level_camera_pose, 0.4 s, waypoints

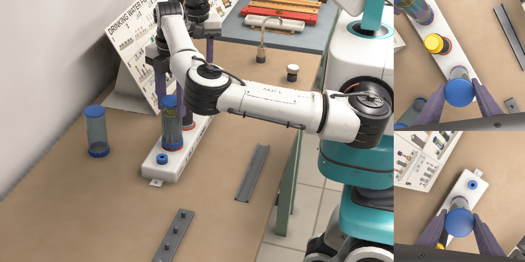R 2 788 1467, 0 100 0, 99 0 10, 56. L -63 790 1269, 0 100 0, 77 0 -64, 55. Base. Camera 1807, 0 56 83, 100 0 0
R500697617500600500599500510056 L484697567500600500577500436055 B500500500

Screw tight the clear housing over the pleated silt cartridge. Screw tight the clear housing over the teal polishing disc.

R501697617500600500584500445046 L484697567500600500519500402046
